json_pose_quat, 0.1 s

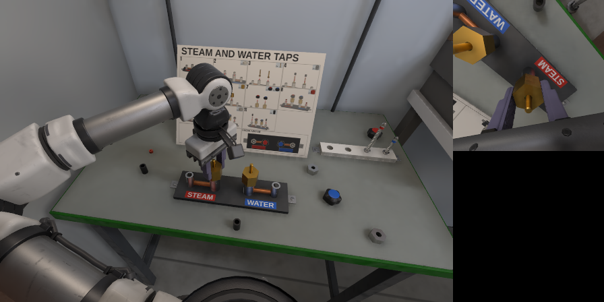R 591 94 92, 1 0 -100, -83 55 0, 36. Base. Head 8 46. Camera 250 12 515, 69 10 -72, 15 -99 0
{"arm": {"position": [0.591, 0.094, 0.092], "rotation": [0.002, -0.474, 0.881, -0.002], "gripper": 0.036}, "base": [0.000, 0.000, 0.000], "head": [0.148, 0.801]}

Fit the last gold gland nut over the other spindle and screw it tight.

{"arm": {"position": [0.591, 0.094, 0.091], "rotation": [0.002, -0.251, 0.968, -0.002], "gripper": 0.026}}
